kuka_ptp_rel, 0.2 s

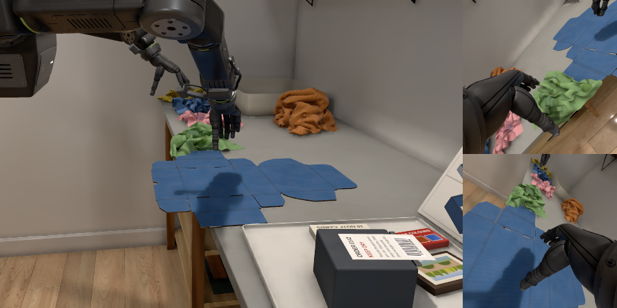R joints 97 27 -120 101 88 -24 5, 494 9 104, 2 3 -100, 36 93 3, 81, tips 13 -11 103, 18 89 104, 4 89 106, -11 90 102, -24 88 86. L joints 94 99 -104 131 64 -49 31, 406 354 161, 0 -1 -100, -99 17 -1, 81, tips 13 11 103, 17 -89 104, 4 -90 105, -11 -90 102, -24 -88 86. Torso joints 727. Base. Camera 289 -1046 390, 21 94 -28, 98 -21 3

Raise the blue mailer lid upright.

R: PTP_REL {A1 0.15, A2 -0.38, A3 -0.20, A4 -0.07, A5 0.26, A6 0.12, A7 -0.09}
L: PTP_REL {A1 1.13, A2 2.51, A3 0.47, A4 -4.52, A5 5.63, A6 0.13, A7 -7.84}
